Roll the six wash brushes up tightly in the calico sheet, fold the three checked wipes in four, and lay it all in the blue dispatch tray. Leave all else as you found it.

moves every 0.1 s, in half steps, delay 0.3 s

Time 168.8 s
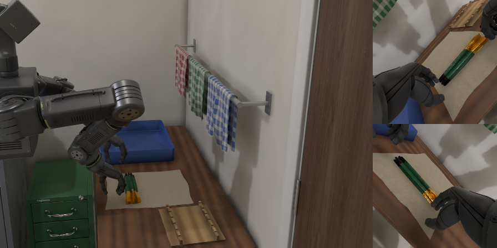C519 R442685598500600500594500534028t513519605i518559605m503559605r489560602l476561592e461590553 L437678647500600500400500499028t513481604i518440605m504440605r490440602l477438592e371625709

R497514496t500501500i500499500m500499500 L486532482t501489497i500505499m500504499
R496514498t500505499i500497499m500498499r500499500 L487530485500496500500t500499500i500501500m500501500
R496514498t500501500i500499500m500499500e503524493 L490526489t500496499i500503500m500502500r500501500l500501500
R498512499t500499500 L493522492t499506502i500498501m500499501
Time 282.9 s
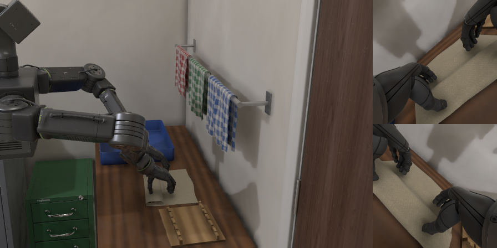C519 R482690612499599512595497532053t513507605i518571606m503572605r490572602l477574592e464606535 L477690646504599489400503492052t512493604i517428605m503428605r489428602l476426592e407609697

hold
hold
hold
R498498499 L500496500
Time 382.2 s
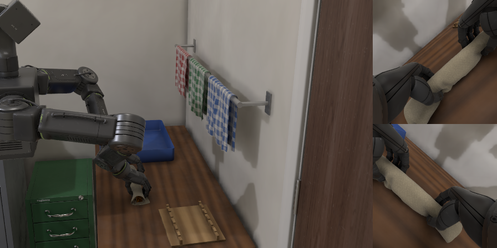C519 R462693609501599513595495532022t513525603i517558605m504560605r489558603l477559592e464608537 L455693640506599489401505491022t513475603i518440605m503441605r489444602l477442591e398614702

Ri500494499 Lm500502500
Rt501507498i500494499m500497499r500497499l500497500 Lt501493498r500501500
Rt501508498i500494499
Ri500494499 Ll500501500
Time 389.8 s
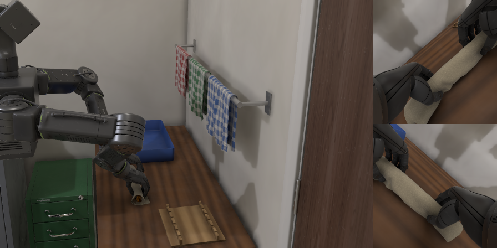C519 R462692609501599513595495532015t513527604i518554605m503554605r490552603l477552592e464608537 L455693640506599489400505491019t513474603i517441605m503443604r489447602l476445592e398614702

R498474499m500498499 L503470499t500491498e504474502
R498468499498500504500i500494499l500498500 L503464499498500504500i500506498r500501500
R500464500498500504500 L504460502498500504500m500502500
R502460501497500505500r500498500e502464496 L505458504500500504500i500506499
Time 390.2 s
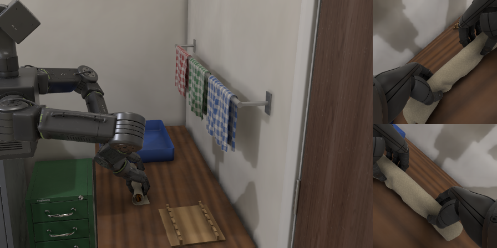C519 R462690608500599512595496532013t513528603i518553605m503553605r490551602l477552592e464607536 L455690640505599489400504491018t513473603i517442605m503444604r489447602l476445592e398613703

R502456505498500508500t501509497e500460500 L505456507499500506500e497478501
R504452511498500508500 L506452512498500508500l500502500e495458506
R506450514497500510500 L506450516497500510500t501491498r500501500e494452508
R507446519497500510500 L505446518497500512500i500506499m500502500
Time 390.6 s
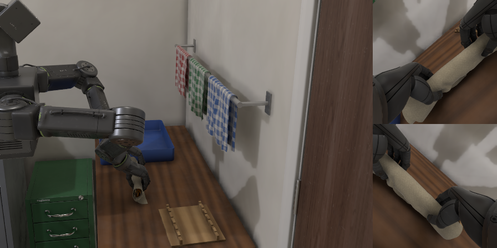C519 R463685609498599511595498532012t513528603i518552605m503552604r490550603l477551592e464603536 L456684641503599488400502491017t513473603i517443605m503445604r489448602l476445592e398608703

R507446519497500512500 L507446519498500513500
R507446519498500513500 L507444519498500513500t501490497i500507498r500501500l501502500
R506448520498500513500 L506446520499500511500m500502499
R504450524498500513500 L505450522497500510500r500501500
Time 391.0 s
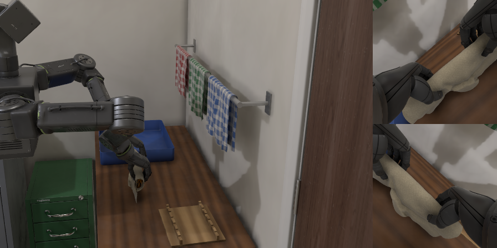C519 R464677611493599510595504532012t513528603i518552605m503552604r490550603l477551592e464595536 L457676643497599487400496492017t513473604i517443605m503445605r489448602l476445592e397601704

R502456528497500510500 L502456528497500510500l500502500
R500460533497500510500 L500462533497500510500
R498466537498500508500 L500466538498500508500i500507499
R496470540498500508500e495482533 L498470541498500508500e474476508
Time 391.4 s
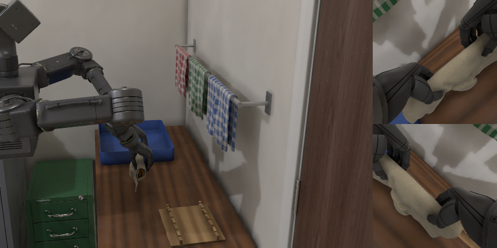C519 R464668615485599509594511532012t513528603i518552605m503552604r490550603l477551592e463590536 L458668647491599486401490492016t513473604i518443605m503446604r489449602l477446592e394594706

R496474540498500508500e495486533 L498472541498500508500
R498474541498500508500e494486535 L498472541498500508500
R498474541498500508500 L498472541500500509500
R498474541498500508500 L495474542500500509500
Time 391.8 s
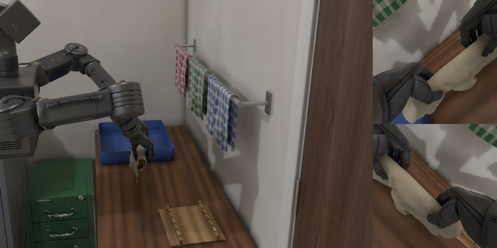C519 R464663621481598508593516532012t513528603i518552605m503552604r490550603l477551592e462586540 L458663653486598484402485492016t513473604i518444605m503446604r489449602l477446592e389590707

R495474542499500506500 L495474542500500509500
R496474540499500506500 L496474540498500508500
R495476538499502506500 L497476539499500506500
R498478532499500506500 L497478534499500506500
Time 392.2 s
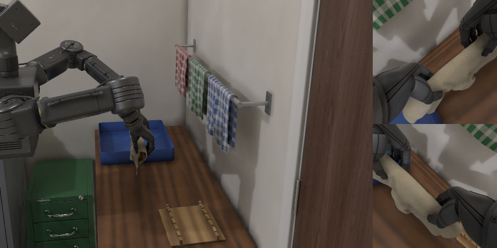C519 R464659628476597506592521532012t513528603i518552605m503552604r490550603l477551592e461584546 L457658661481597484402480492016t513473604i518444605m503446604r489449602l477446592e385587709

R499482524 L499482524
R499486515500500504500 L499486515
R498492508
hold
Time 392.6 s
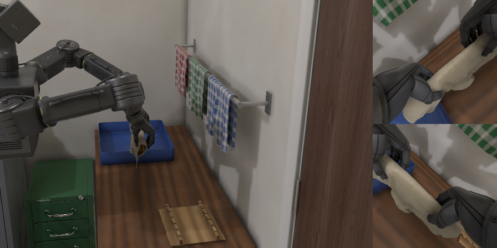C519 R463655635473596506592524532012t513528603i518552605m503552604r490550603l477551592e460584552 L457655667477596483403476493016t513473604i518444605m503446604r489449602l477446592e381587710

L498496499
hold
hold
hold
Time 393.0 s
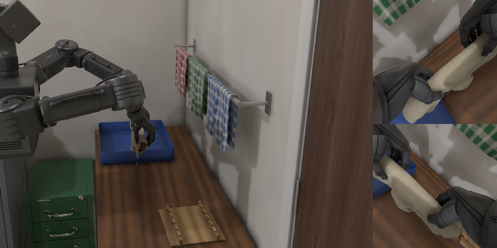C519 R464654637471596506591526531012t513528603i518552605m503552604r490550603l477551592e460584553 L457654669477596483403475493016t513473604i518444605m503446604r489449602l477446592e380587710

hold
Lm500502500
hold
L498498495
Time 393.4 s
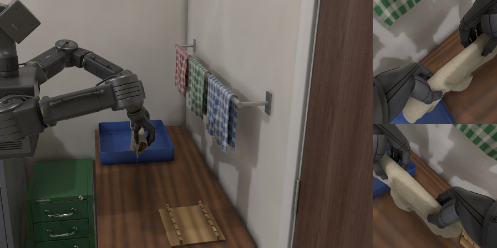C519 R463654637471596506591526531012t513528603i518552605m503552604r490550603l477552592e460584553 L457654669477596483403475493016t513473604i518444605m503446604r489449602l477447592e380587710

Lt501489497l500502500
Lr500501500
hold
Li500507498
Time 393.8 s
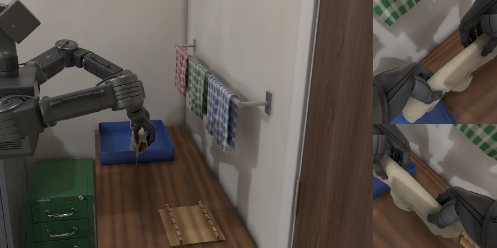C519 R463654637471596506591526531012t513528603i518552605m503552604r490550603l477552592e460584553 L457654669477596483403475492015t513473604i518444605m503446605r489449602l477447592e380587710

hold
hold
hold
hold
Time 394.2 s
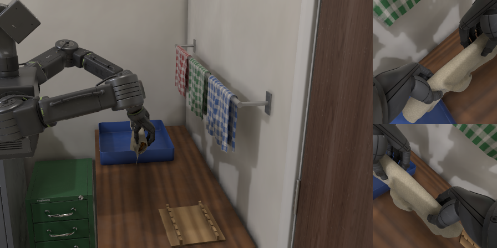C519 R463654637471596506591526531012t513528603i518552605m503552604r490550603l477552592e460584553 L457654669477596483403475493015t513473604i518444605m503446605r489450602l476447592e380587710

hold
hold
hold
hold
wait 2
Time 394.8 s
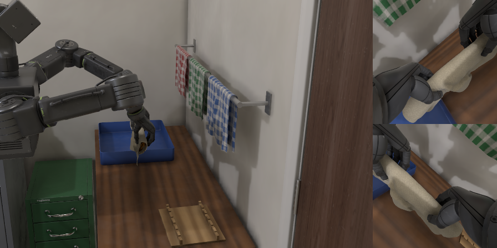C519 R463654637471596506591526531012t513528603i518552605m503552604r490550603l477552592e460584553 L457654669477596483403475493015t513473604i518444605m503447605r489450602l476447592e380587710

hold
hold
hold
hold
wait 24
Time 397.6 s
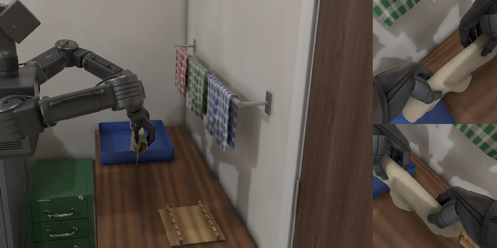C519 R463654637471596506591526531012t513528603i518551605m503552604r490550603l477552592e460584553 L457654669477596483403475492015t513473604i518444605m503447605r489450602l476447592e380587710

hold
hold
hold
hold
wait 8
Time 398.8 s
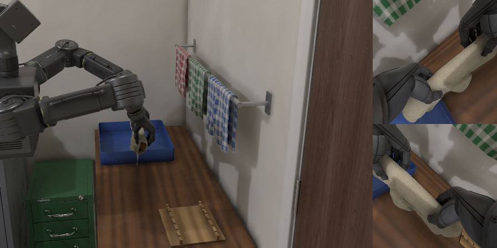C519 R463654637471596506591526531012t513528603i518551605m503552604r490550603l477552592e460584553 L457654669477596483403475492015t513473604i518444605m503447605r489450602l477447592e380587710

hold
hold
hold
hold
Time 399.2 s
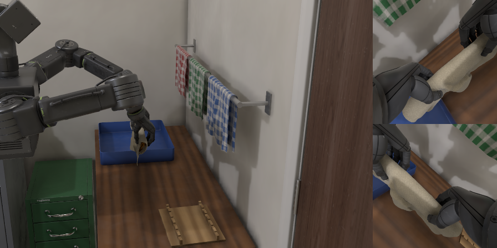C519 R463654637471596506591526531012t513528603i518551605m503552604r490550603l477552592e460584553 L457654669477596483403475492015t513473604i518444605m503447605r489450602l477447592e380587710

hold
hold
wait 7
B501500501
B501499504
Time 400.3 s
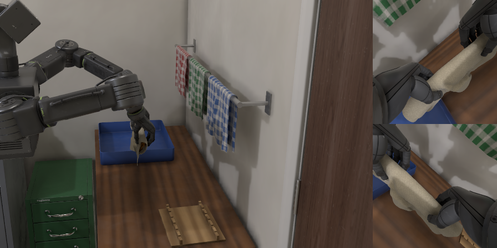C519 R463654637471596506591526531012t513528603i518552605m503552604r490550603l477552592e460584553 L457654669477596483403475492015t513473604i518444605m503447605r489450602l477447592e380587710

B502499506
B503499508
B503498509
B504498511
B504498513
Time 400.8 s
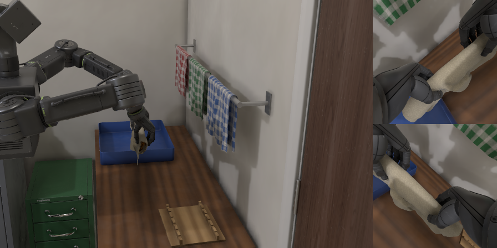C519 R463654638471596505591526532012t513528603i518552605m503552604r490550603l477552592e461584554 L456654669477596483404475492015t513473604i518444605m503447605r489450602l477447592e379587710

R497498496 B505498514
B505497515
B506497516
L499498497 B506497518
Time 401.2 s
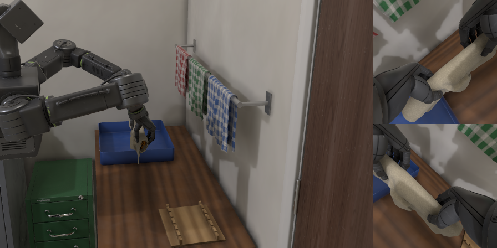C519 R463654641471596505590526535012t513528603i518552605m503552604r490550603l477552592e463584557 L455653672477596482404475489015t513473604i518444605m503447605r489450602l477447592e377587711

B506497518
B506497518
B507497518
B507497518
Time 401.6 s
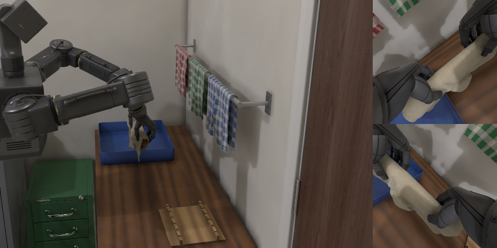C519 R463654645471596503588526539012t513528603i518552605m503552604r490550603l477552592e467584562 L454654676478596481404475484015t513473604i518444605m503447605r489450602l477447592e374587711

B506497517
B505497516
B505497515
B505497514
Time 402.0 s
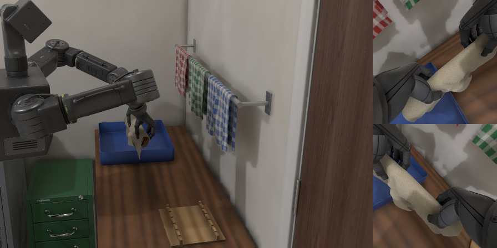C519 R462654650471596502586526544012t513528603i518552605m503552604r490550603l477552592e471584567 L451654681479596480405475479014t513473604i518444605m503447605r489450602l477447592e370587711

B505498512
B504498511
B503499509
B502499508
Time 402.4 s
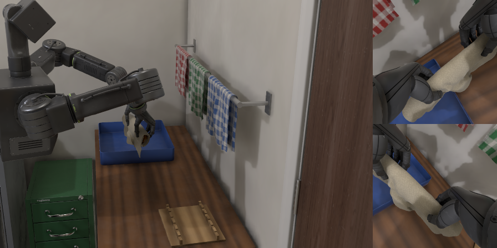C519 R462654654470596500584526548012t513528603i518552605m503552604r490550603l477552592e474584572 L449654685480596479406475475014t513473604i518444605m503447605r489450602l477447592e366587711

B502499505
B501499503
hold
B501500502
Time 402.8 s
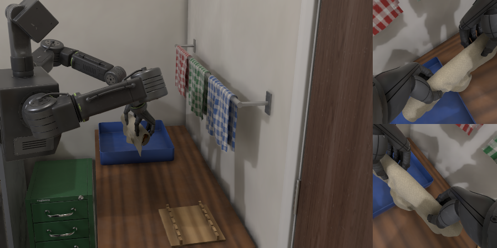C519 R461654657470596499583526550012t513528603i518552605m503552604r490550603l477552592e476584575 L448654687481596478407475472014t513473604i518444605m503447605r489450602l477447592e364587711

B501499503
B502499505
B502499507
B503499510
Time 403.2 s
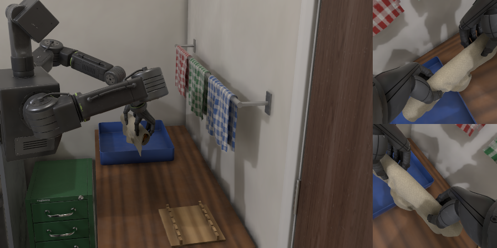C519 R461654658470596499582526551012t513528603i518552605m503552604r490550603l477552592e476584576 L448654687481596478407475472014t513473604i518444605m503447605r489450602l477447592e364587711

B504498511
B505498512
B505497514
B505497516
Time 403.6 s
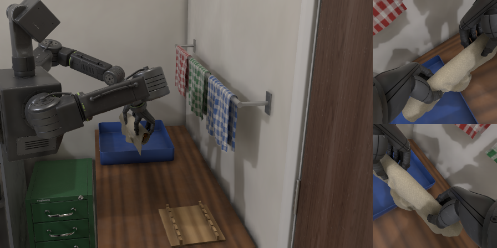C519 R461654660470596499581526552012t513528603i518552605m503552604r490550603l477552592e477584578 L447654689481596478408475470014t513473604i518444605m503447605r489450602l477447592e362587711

B506497516
B506497517
B506497518
B506497518
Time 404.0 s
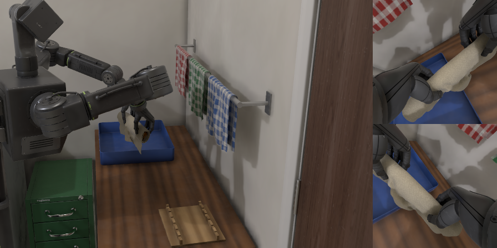C519 R460654663470596497579526556012t513528603i518552605m503552604r490550603l477552592e480584582 L445654692482596477409475466014t513473604i518444605m503447605r489450602l477447592e359587711

B506497517
B506497517
B506497517
B506497517
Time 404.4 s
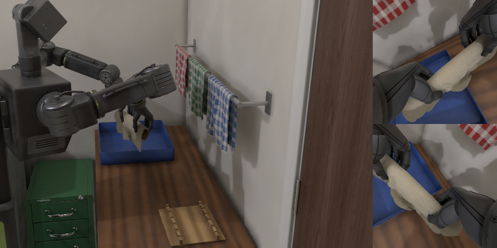C519 R458654668471596496576526560012t513528603i518552605m503552604r490550603l477552592e482584588 L442654696484596476411475461014t513473604i518444605m503447605r489450602l477447592e356587710

B506497516
B505498514
B504498513
B504498511
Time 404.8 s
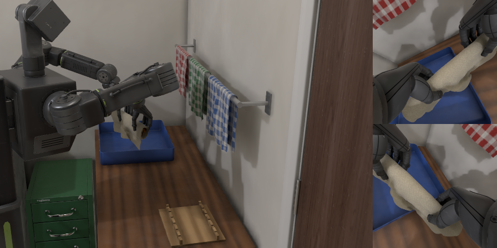C519 R457654673471596494573526563012t513528603i518552605m503552604r490550603l477552592e485584594 L439654700485596475413475457014t513473604i518444605m503447605r489450602l477447592e352587710

B504498510
B503499507
B502499506
hold
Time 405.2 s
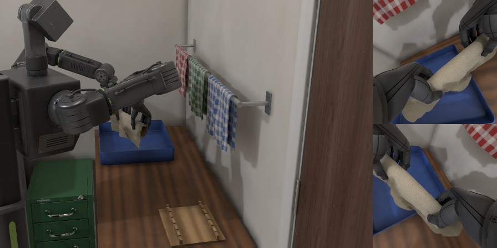C519 R455654676471596493570526566012t513528603i518552605m503552604r490550603l477552592e486584599 L436654703486596475415475454014t513473604i518444605m503447605r489450602l477447592e349587709

hold
B500500501
B501499503
B502499505
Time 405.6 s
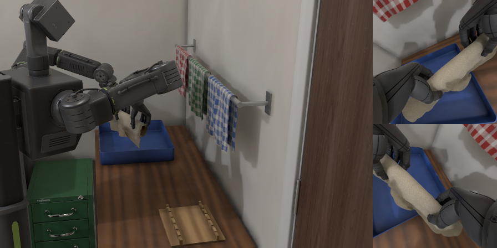C519 R454654678471596493569526567012t513528603i518552605m503552604r490550603l477552592e487584601 L435654704486596474416475452014t513473604i518444605m503447605r489450602l477447592e348587709

B503499507
B503499509
B504498511
B504498513
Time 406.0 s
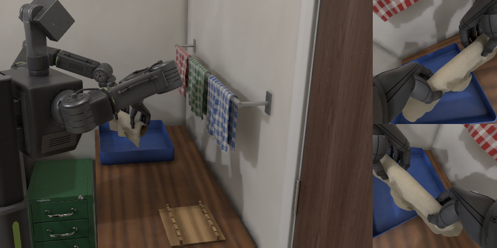C519 R454654678471596493569526568012t513528603i518552605m503552604r490550603l477552592e487584602 L434653704486596474416475452014t513473604i518444605m503447605r489450602l477447592e347587709

B505497514
B505497515
B506497516
B506497517
